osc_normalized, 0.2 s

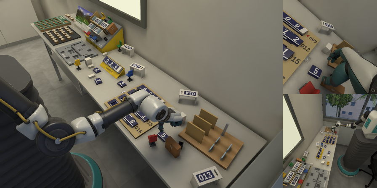R 489 -470 93, 0 0 -100, 100 -9 0, 54, tips 16 12 124, 23 81 126, 6 81 126, -10 40 66, -21 39 59. Base. Camera 51 -752 754, 52 53 -68, 70 -71 -1

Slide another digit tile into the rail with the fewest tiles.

[-0.002, 0.002, -0.154, 0.001, 0.000, -0.007, -0.12, 0.000, 0.000, 0.000, 0.000, 0.000, 0.000, 0.000, 0.000, 0.000, 0.000, 0.000, 0.000, 0.000, 0.000, 0.000, 0.000, 0.000, 0.000]
